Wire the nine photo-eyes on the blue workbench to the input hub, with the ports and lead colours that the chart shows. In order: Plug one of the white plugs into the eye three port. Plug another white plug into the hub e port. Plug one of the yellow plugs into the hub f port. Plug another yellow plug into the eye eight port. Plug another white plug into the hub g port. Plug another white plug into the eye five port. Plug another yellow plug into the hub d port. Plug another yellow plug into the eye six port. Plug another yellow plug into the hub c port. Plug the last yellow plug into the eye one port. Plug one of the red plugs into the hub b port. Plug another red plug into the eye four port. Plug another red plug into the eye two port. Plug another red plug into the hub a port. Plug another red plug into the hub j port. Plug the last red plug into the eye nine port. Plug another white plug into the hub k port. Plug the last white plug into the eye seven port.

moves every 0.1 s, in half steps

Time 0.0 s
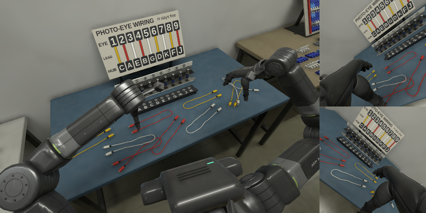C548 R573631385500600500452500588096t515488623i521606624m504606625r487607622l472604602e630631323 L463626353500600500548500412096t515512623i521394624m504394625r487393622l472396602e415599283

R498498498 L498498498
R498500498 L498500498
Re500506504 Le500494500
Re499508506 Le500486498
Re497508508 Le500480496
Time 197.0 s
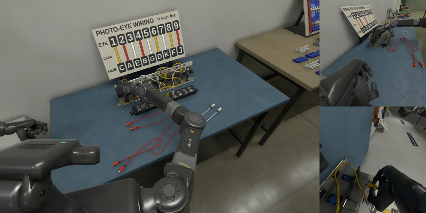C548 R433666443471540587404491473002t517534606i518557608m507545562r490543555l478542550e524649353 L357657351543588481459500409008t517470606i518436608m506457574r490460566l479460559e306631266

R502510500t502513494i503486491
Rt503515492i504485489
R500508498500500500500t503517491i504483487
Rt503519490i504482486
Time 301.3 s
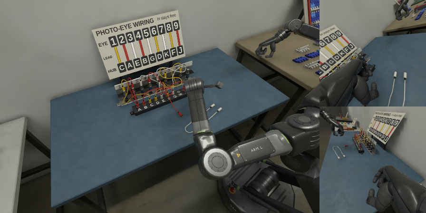C548 R653657482485588456405500532009t517530606i518564607m506544574r490540566l479539560e750633461 L544660409522597511486514402009t517470607i518435608m507457574r490460566l479461559e534638306

L500482464475478455500
L501486470480482465500
L501490478485488474500
L501494488
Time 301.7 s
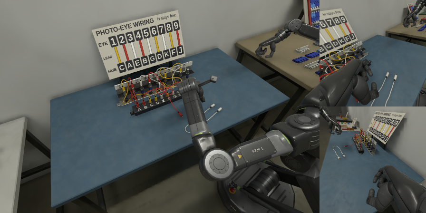C548 R653657482485588456405500532009t517530606i518564607m506544574r490540566l479539560e750633461 L545657403545589501501501400009t517470607i518435608m507457574r490460566l479461559e534637305

L501498494496498496500
hold
L500500498500500500500
L500498500
B500502500
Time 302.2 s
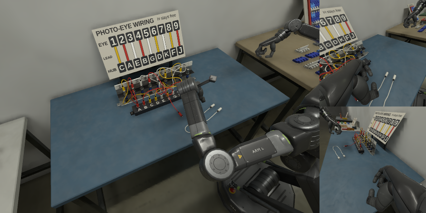C548 R653657482485588456405500532009t517530606i518564607m506544574r490540566l479539560e750633461 L545657402547588501502500400009t517470607i518435608m507457574r490460566l479461559e534637305

B502512500
B506526499
B509541499
B512551499
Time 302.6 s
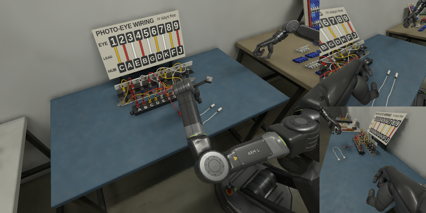C548 R646657478484588455405500533009t517530606i518564607m506544574r490540566l479539560e741633457 L538656399546589500501500400009t517470607i518435608m507457574r490460566l479461559e526637301

B512556499
B512556498
B511551498
B509540499
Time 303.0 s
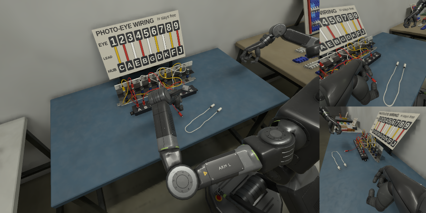C548 R625657469485588456406501533009t517530606i518564607m506544574r490540566l479539560e721633448 L517657391547588500501500400009t517470607i518435608m507457574r490460566l479461559e504637293

B506526500
B502511500
hold
hold
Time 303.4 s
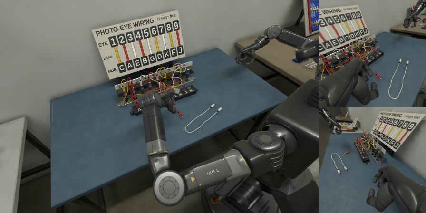C548 R617657466485588456406500533009t517530606i518564607m506544574r490540566l479539560e715633445 L509657387547588500501500400009t517470607i518435608m507457574r490460566l479461559e498637290

hold
hold
hold
hold
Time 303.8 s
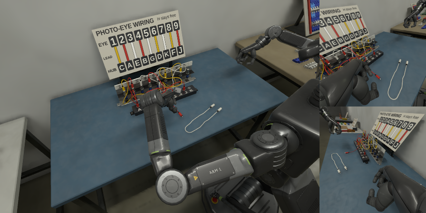C548 R618657466485588456406500533009t517530606i518564607m506544574r490540566l479539560e715633445 L509657387547588500501500400009t517470607i518435608m507457574r490460566l479461559e498637290

hold
hold
L503504506500508500500t500503500i500498500
L504512515500516500500
